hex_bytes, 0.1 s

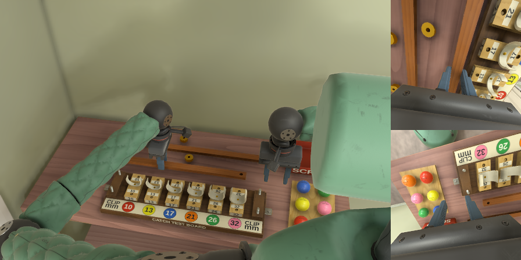R 222 885 765, 0 100 -1, -98 0 19, 44. L -121 964 905, 0 100 1, -19 1 -98, 23. Base. Camera 1022, -1 67 74, 100 1 0

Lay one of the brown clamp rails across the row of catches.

8008008008008008009A68818F9750800800800DFE800800800
